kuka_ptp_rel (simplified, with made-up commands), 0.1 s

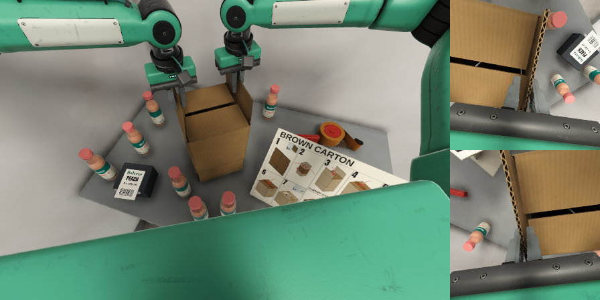R joints 104 33 -103 102 99 -84 -124, 575 -127 356, 1 -2 -100, -19 98 -3, 7. L joints 105 24 -103 104 102 -82 -92, 535 49 357, 0 3 -100, -18 98 3, 16. Torso joints 732. Base. Head -10 58. Camera 123 -12 748, 51 -9 -85, -17 -99 0

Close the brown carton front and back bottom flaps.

R: PTP_REL {A1 -0.01, A2 0.24, A3 0.05, A4 0.16, A5 -0.02, A6 0.09, A7 -0.11}
R: GRIP(46.7)
L: PTP_REL {A1 -0.04, A2 0.07, A3 0.08, A4 -0.02, A5 0.10, A6 -0.03, A7 -0.26}
L: GRIP(49.8)
